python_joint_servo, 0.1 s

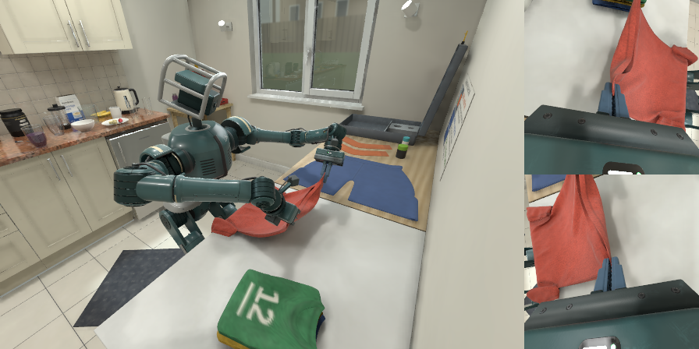R joints 118 39 -119 87 -38 58 -56, 524 -106 971, 5 59 -81, 100 -8 0, 3. L joints 72 47 -51 87 -73 86 -47, 522 179 972, 6 -66 -74, -100 -9 0, 3. Torso joints 289. Base. Camera 797 -615 1460, -51 70 -49, 82 57 -3
right.servo_j([2.067, 0.674, -2.080, 1.514, -0.663, 1.009, -0.970])
right.gripper.move(0.003)
left.servo_j([1.260, 0.826, -0.891, 1.510, -1.268, 1.507, -0.814])
left.gripper.move(0.003)
torso.move(0.289)
base.move(0.000, 0.000, 0.000)

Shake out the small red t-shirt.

right.servo_j([2.070, 0.677, -2.080, 1.520, -0.664, 1.008, -0.966])
right.gripper.move(0.006)
left.servo_j([1.258, 0.829, -0.890, 1.517, -1.267, 1.506, -0.811])
left.gripper.move(0.001)
